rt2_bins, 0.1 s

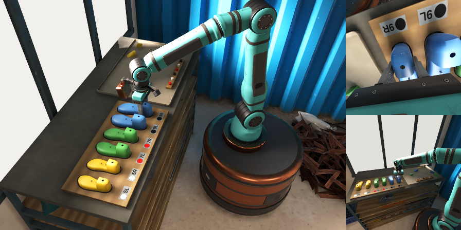R 547 351 43, 0 0 -100, -1 100 0, 48. Camera 61 1299 1025, 24 -68 -70, -94 -34 1

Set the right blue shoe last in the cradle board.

0 128 128 128 128 128 128 112
